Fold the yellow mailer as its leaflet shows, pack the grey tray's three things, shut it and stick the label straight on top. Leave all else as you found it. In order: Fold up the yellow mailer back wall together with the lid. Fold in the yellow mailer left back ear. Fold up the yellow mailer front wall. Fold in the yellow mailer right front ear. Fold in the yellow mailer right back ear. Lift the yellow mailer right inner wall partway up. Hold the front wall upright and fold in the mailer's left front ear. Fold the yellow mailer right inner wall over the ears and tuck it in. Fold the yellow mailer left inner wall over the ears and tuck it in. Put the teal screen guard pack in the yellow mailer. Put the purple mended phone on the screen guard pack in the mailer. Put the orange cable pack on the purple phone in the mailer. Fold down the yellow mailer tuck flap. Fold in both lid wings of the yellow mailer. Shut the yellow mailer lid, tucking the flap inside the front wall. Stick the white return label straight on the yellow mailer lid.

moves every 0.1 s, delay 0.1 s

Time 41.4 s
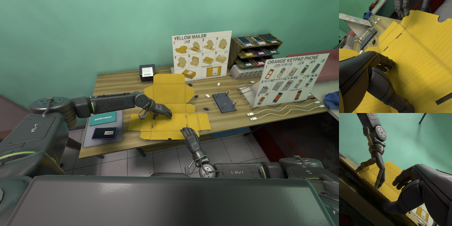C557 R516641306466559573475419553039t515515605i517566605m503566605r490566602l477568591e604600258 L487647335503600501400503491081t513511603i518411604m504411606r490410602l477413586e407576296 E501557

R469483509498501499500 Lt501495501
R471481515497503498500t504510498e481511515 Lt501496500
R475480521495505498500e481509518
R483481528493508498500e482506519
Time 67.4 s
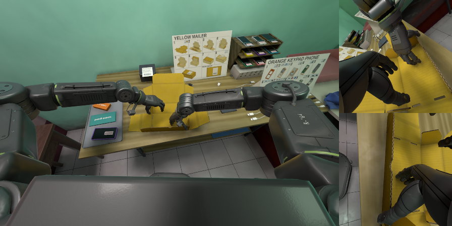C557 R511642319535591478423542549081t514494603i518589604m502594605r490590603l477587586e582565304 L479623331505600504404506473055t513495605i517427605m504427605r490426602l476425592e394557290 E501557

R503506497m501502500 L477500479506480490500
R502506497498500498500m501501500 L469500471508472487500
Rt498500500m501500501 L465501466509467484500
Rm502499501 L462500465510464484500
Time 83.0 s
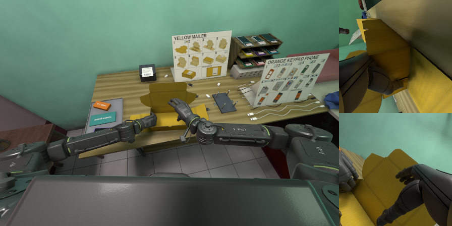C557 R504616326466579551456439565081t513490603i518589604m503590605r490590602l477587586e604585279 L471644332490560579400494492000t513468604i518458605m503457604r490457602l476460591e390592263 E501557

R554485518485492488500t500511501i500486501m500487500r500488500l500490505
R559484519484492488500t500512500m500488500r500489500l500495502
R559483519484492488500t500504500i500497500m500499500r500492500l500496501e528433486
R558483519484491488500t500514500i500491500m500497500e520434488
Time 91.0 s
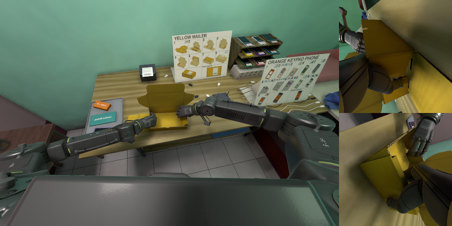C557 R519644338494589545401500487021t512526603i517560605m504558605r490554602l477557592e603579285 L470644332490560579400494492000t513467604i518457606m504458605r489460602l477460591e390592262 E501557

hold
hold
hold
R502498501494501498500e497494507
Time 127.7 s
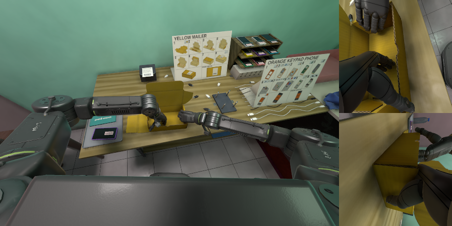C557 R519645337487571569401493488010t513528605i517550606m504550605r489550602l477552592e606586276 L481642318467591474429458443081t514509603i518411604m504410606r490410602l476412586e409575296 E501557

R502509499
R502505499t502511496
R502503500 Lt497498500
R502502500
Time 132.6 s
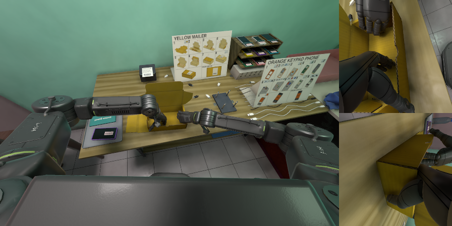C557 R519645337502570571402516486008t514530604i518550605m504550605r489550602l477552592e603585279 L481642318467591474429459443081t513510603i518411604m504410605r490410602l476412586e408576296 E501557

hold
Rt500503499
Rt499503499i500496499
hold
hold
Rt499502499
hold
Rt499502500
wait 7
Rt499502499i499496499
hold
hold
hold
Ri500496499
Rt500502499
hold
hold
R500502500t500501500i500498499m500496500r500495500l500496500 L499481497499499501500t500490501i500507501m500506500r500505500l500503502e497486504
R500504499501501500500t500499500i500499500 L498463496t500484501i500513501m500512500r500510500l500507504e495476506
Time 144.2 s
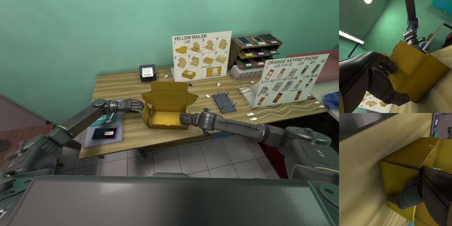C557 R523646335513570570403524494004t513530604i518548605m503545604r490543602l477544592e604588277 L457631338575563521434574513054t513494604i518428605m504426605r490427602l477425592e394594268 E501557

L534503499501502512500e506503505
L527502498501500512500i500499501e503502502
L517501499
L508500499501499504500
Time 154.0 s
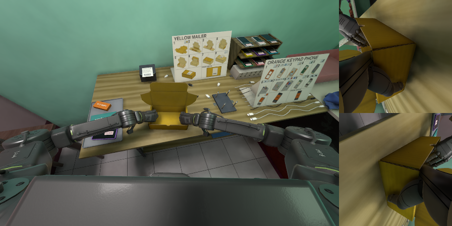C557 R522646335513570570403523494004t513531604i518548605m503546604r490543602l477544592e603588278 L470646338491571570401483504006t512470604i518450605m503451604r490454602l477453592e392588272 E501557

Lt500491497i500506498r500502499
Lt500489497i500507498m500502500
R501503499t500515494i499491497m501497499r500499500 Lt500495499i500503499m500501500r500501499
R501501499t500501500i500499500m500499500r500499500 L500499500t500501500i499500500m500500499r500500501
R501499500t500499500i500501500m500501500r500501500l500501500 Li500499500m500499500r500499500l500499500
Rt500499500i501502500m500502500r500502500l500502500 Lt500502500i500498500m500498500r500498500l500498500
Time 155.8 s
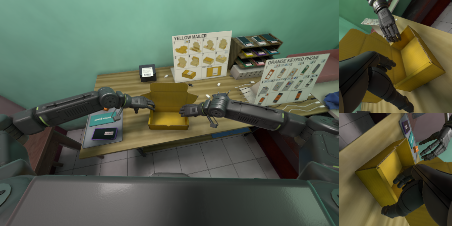C557 R525632332498592540400499496051t512507605i518572605m503570605r490571602l477573592e610573280 L464625332507597522405513473081t512509604i518414605m503412605r490411602l477417588e383569272 E501557

R515479497496517519500 L492500494492451496500
R516489498502523517500 L492500495492450496500l500499499
R516492499504526516500 L491500495492450497500
R516493498505526515500 L490501495492450497500
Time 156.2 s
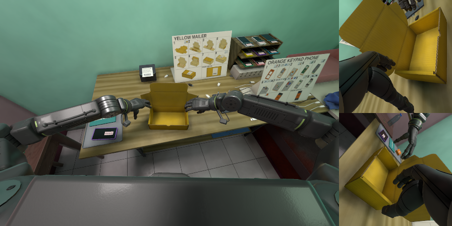C557 R529622331481593531403477511050t512508605i517571605m503571605r490571602l477573592e616569273 L462625330501599514434511426081t512510603i518412604m503411605r490410602l476413586e382574268 E501557

R515492498505526516500 L481502496492452497500e509515503
R514492497505525516500 L465504498493454497500
R514492497505525516500 L447506500494462498500
R515492497505526516500 L430508503496472499500
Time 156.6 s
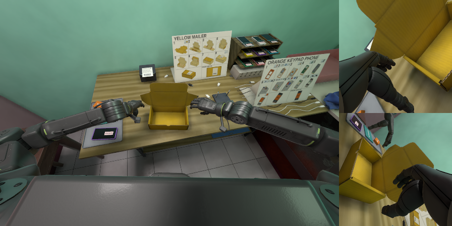C557 R534619331475587543419457539050t512508605i517571605m503571605r490571602l477573592e621575257 L454626329500600504489504401081t512510603i518412604m503411605r490410602l477415587e383579266 E501557

R515492498505527515500 L419509506498482500500
R516492499505527515500 L414509507500487500500
R517493499505528515500 L415512508500490501500
R518493499505528515500 L419517507500490501500
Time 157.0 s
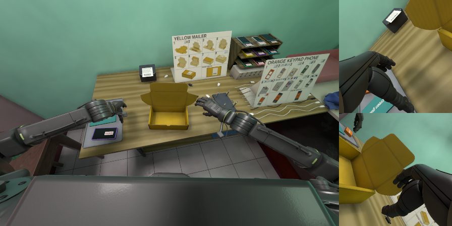C557 R539616331474580554442442557050t512508605i517571605m503571605r490571602l477573592e617590241 L428629330501600502512502401081t512510603i518412604m503411605r490410602l477415587e375568254 E501557

R518494499505528515500 L425523507500491501500
R518494499505528515500 L431529506500492501500
R515495499504523513500 L446528504500494500500
R510497499502515508500 L467518502
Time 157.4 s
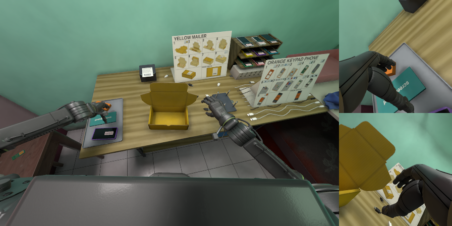C557 R544614332478573564468432566050t512508605i517571605m503571605r490571602l477573592e606603229 L406636333500600502520502402081t512510603i518412604m503411605r490410602l477415587e373564249 E501557

L486508500501498501500
L497501500501499501500
hold
hold
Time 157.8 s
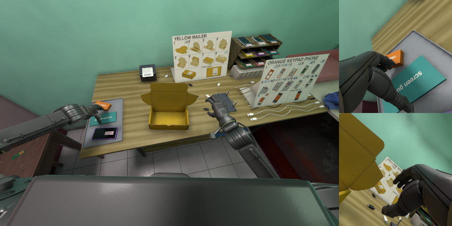C557 R546613332482571568482430569050t512508605i517571605m503571605r490571602l477573592e598609223 L397640333500600502524502403081t512510603i518412604m503411605r490410602l477415587e373564248 E501557

hold
hold
L501499499
L502499499
hold
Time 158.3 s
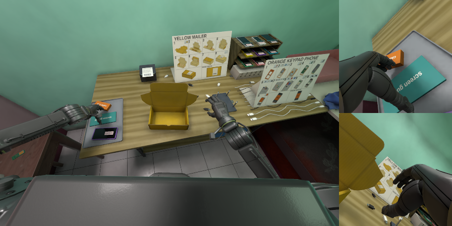C557 R546613332482571568482430569050t512508605i517571605m503571605r490571602l477573592e598609223 L398640333499600502524502403081t512510603i518412604m503411605r490410602l477415587e373564248 E501557

hold
hold
L501505499
L501511498
L501515498
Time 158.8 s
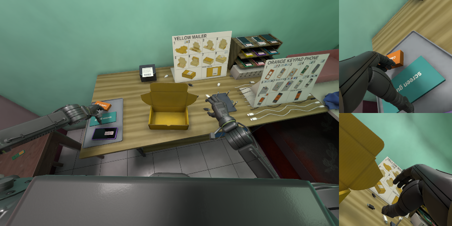C557 R546613332482571568482430569050t512508605i517571605m503571605r490571602l477573592e598609223 L398641333499600502524502403081t512510603i518412604m503411605r490410602l477415587e373565249 E501557

L501515498
L501514499
L501513499
hold
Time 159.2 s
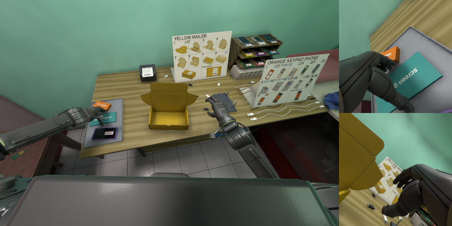C557 R546613332482571568482430569050t512508605i517571605m503571605r490571602l477573592e598609223 L398646333500600502524502403081t512510603i518412604m503411605r490410602l477415587e374568250 E501557

hold
hold
Lt500498501i500505501m500503500r500504500l499503502
Lt500493501i500511501m500508500r500509500l499505503
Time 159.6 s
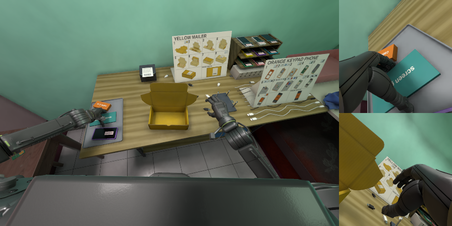C557 R546613332482571568482430569050t512508605i517571605m503571605r490571602l477573592e598609223 L398648333499600502524502403081t512510603i518412604m503411605r490410602l477415587e374568250 E501557

L500500499t500489501i500509501m500512500r500513500
Lt500488501m500511500r500506500l500504502
Lt500494501i500499500m500505500r500505500
Lt500503500m501500500r500501500l500502501
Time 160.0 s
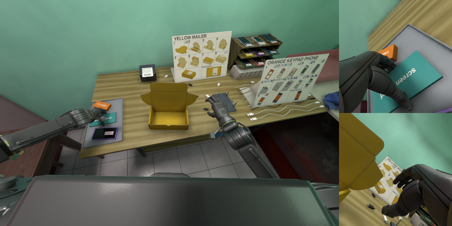C557 R546613332482571568482430569050t512508605i517571605m503571605r490571602l477573592e598609223 L398648333499600502524502403072t512505605i518420606m503420605r490421602l477422591e374568250 E501557

Lt500498500i500503500m500501500r500502500l500502501
Lt501491502i500506500m500503500r500502500
Lt501487503i500507501m500504501r500503500
hold
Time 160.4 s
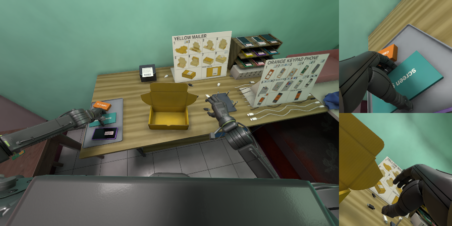C557 R546613332482571568482430569050t512508605i517571605m503571605r490571602l477573592e598609223 L398648333499600502524502403072t512506604i518422605m503421605r490422602l477423591e374568250 E501557

Lt500485502i500508500m500506500l500503500
Lt500486502r500503501
hold
hold
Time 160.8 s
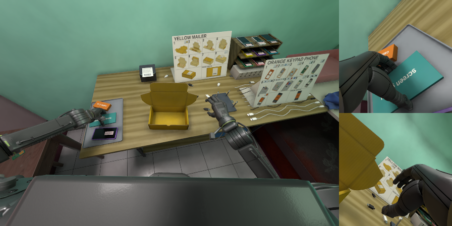C557 R546613332482571568482430569050t512508605i517571605m503571605r490571602l477573592e598609223 L398648333499600502524502403070t512505605i518423605m503422605r490423602l477427591e374568250 E501557

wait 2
L501499499
L502488499
L506475499500501500500
L523462498500503500500
L542457495500505500500e498488503
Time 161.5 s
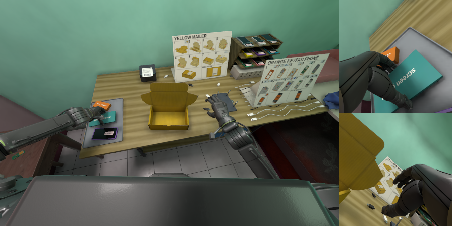C557 R546613332482571568482430569050t512508605i517571605m503571605r490571602l477573592e598609223 L400642333500600502523502403069t512505605i518423605m503423605r490423603l477427591e373565249 E501557

L560459493500507500500
L570467491500508500500r500501500
L576476491500508500500
L578484491500509500500
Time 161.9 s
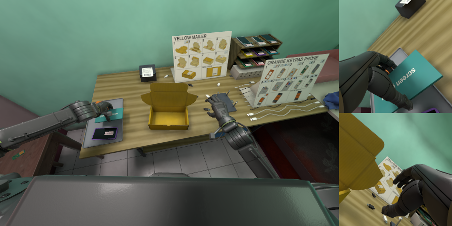C557 R546613332482571568482430569050t512508605i517571605m503571605r490571602l477573592e598609223 L418631331499600502516502401069t512505605i518423605m503423605r490423603l477427591e373565251 E501557

L579488491500509500500
L578490491500509499500e529535539
L576492492500508499500e534534541
L573494493500507499500e535515551
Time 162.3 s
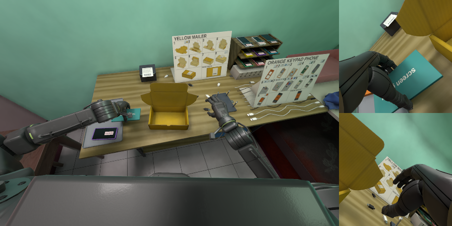C557 R546613332482571568482430569050t512508605i517571605m503571605r490571602l477573592e598609223 L447627329500600502505502400069t512505605i518423605m503423605r490423602l477427591e383578265 E501557

L572495495500505499500e539484568
L570497496e545455581
L567500498e556442582
L565503501500501501500e567447572
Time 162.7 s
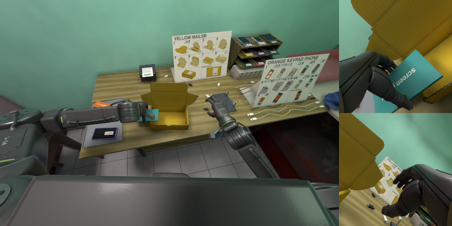C557 R546613332482571568482430569050t512508605i517571605m503571605r490571602l477573592e598609223 L469626328501600502501502400069t512505605i518423605m503423605r490423602l477427591e392575282 E501557

L566506503e576459559
L565509504e579468546
L559509505e574475533
L540506504e551483519
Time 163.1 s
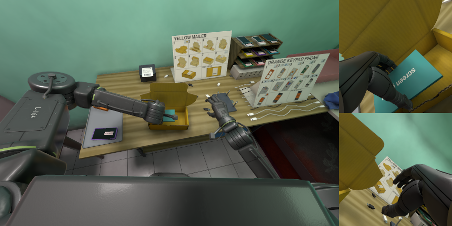C557 R546613332482571568482430569050t512508605i517571605m503571605r490571602l477573592e597609223 L493629329500600502500502400069t512505605i518423605m503423605r490423602l477427591e421558307 E501557

hold
hold
hold
L499500499
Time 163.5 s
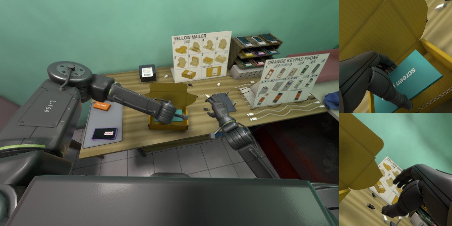C557 R546613332482571568482430569050t512508605i517571605m503571605r490571602l477573592e597609223 L498630330500600502500502400069t512505605i518423605m503423605r490423602l477427591e428556309 E501557

hold
L499509500500499500500e506501501
L499522503500498500500e511503502
L498534505e514509502
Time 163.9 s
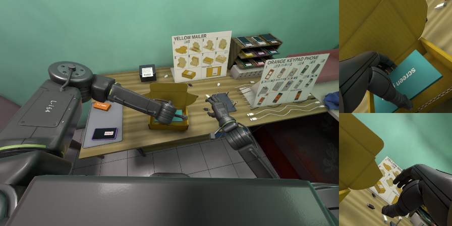C557 R546613332482571568482430569050t512508605i517571605m503571605r490571602l477573592e597609223 L498631330500600502501502400069t512505605i518423605m503423605r490423602l477427591e428556309 E501557

L499541506
L499538504
L499531502t499487502m501504500
L498520500
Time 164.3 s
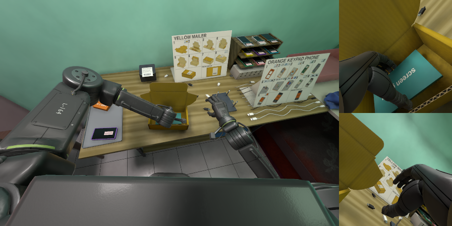C557 R546613332482571568482430569050t512508605i517571605m503571605r490571602l477573592e598609223 L498644332500600502502502400069t512505605i518423605m503423605r490423602l477427591e432560310 E501557

L499510499
hold
hold
hold
hold
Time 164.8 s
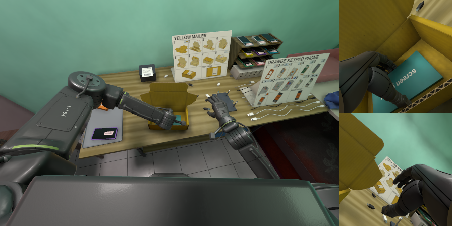C557 R546613332482571568482430569050t512508605i517571605m503571605r490571602l477573592e598609223 L497647333500600502502502400070t512505605i518423605m504422605r490423602l477427591e433564309 E501557

Lt500491502i499505501m500503500r500501500
Lt500497500i500501500m500501500r500501500
Lt500501500i500499500m500499500r500499500l500499500
Lt500501500i500499500m500498500r500498500l500498500
Lt500502500i500498500m500498500r500497500l501500500
Lt500502499i500498500m500497500r500497500l500498500
Lt500503499i500493500m500492500r500493500l500495498
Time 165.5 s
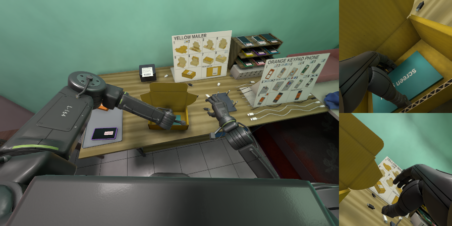C557 R546613332482571568482430569050t512508605i517571605m503571605r490571602l477573592e598609223 L497647333500600502502502400073t512507604i518421605m504421605r490421602l477425591e433564309 E501557

Lt501504499i500493500m500490500r500493500l500492497
Lt501505499m500494500r500494500l500490495
Lt501502499i500498499l500494497
hold
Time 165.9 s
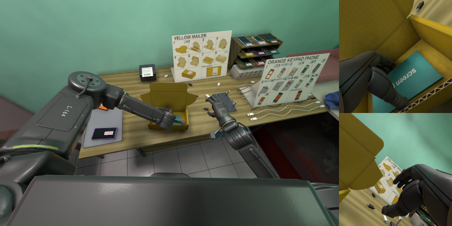C557 R546613332482571568482430569050t512508605i517571605m503571605r490571602l477573592e598609223 L497647333500600502502502400081t512510603i518413605m504412605r490413602l477418589e433564309 E501557

hold
Lt500499500
Lt500498501i500497499
Lm499500500
L499497500
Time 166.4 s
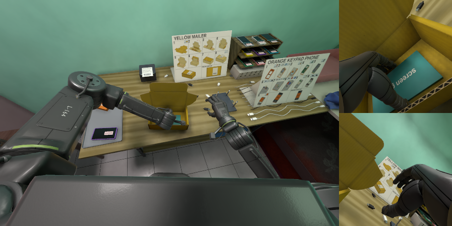C557 R546613332482571568482430569050t512508605i517571605m503571605r490571602l477573592e598609223 L497647333500600502502502400081t513510603i518416606m504413605r490412602l477415587e433564309 E501557

L499495500
L499491500
L499489499m500499500
L499491499
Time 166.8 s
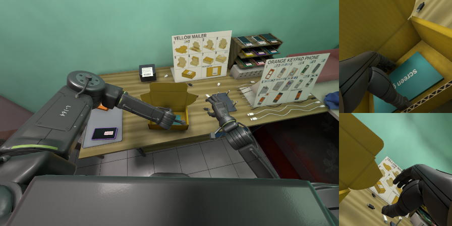C557 R546613332482571568482430569050t512508605i517571605m503571605r490571602l477573592e598609223 L497646333500600502502502400081t513509604i518415606m503413605r490412602l477415587e433564309 E501557

Lm501499500
hold
L500499499
hold
L500499499i500499500m500501500r500501500l500500501
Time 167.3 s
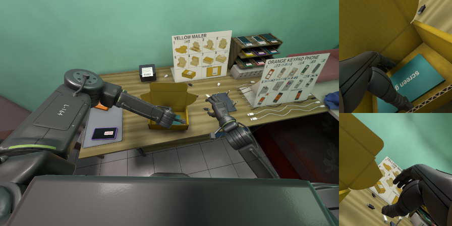C557 R546613332482571568482430569050t512508605i517571605m503571605r490571602l477573592e598609223 L497644333500600502502502400081t513509604i518415605m504412605r490412602l477415587e432562309 E501557

L496486498502500500500e497489501
L490465495505501500500l500501501e488476501
L474451493506501500500l500499500e469466497
L454448490505501500500e451460490
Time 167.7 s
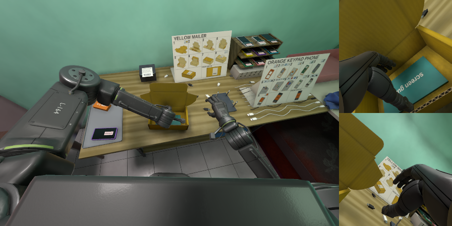C557 R546613332482571568482430569050t512508605i517571605m503571605r490571602l477573592e597609223 L495636332500600506501506400081t513509604i518414605m504413605r490413602l477415587e428557309 E501557

L435460489501500500500t500499500e434465480
L423476489498500500500e425471468
L418489489495500500500e423481457
L416497487495500500500e422492445
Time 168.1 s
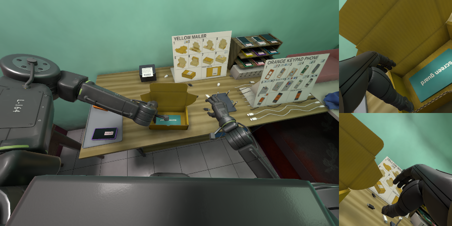C557 R546613332482571568482430569050t512508605i517571605m503571605r490571602l477573592e598609223 L475626329500600507501507400081t513508604i518414605m504413605r490413602l477415587e412548304 E501557

Re501501502 L418502483496499500500e420509430
L419505478497498500500e425523416
L420508475e435526406
L419509473499497501500
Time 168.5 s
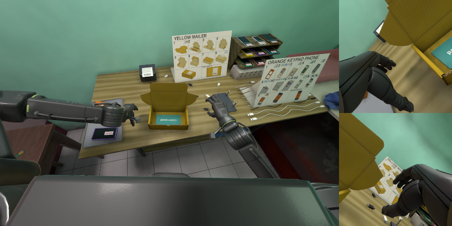C557 R546613332482571568482430569050t512508605i517571605m503571605r490571602l477573592e598609223 L449626323501600502502502400081t513508604i518414605m504413605r490413602l477415587e386549282 E501557

L421513473500497501500
L425517474500497501500
L432524476
L438531479500498501500
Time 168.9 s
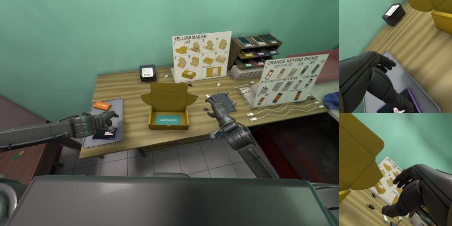C557 R546613332482571568482430569050t512508605i517571605m503571605r490571602l477573592e598609223 L423632315500600502504502400081t513508604i518414605m504413605r490413602l477415587e372553252 E501557

L453528483
L472518489
hold
hold
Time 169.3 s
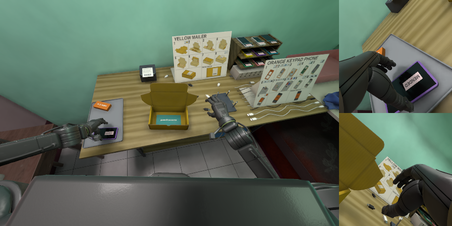C557 R546613332482571568482430569050t512508605i517571605m503571605r490571602l477573592e598609223 L408640309500600502506502400081t513508604i518414605m504413605r490413602l477415587e370553238 E501557

hold
L501500500
L501506500
L500512500
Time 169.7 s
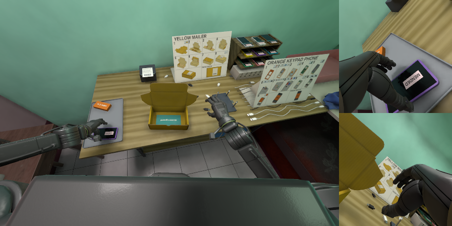C557 R546613332482571568482430569050t512508605i517571605m503571605r490571602l477573592e598609223 L408640309500600502506502400081t513508604i518414605m504413605r490413602l477415587e370553238 E501557

L500515499
L500515499
L501514499
L501513499
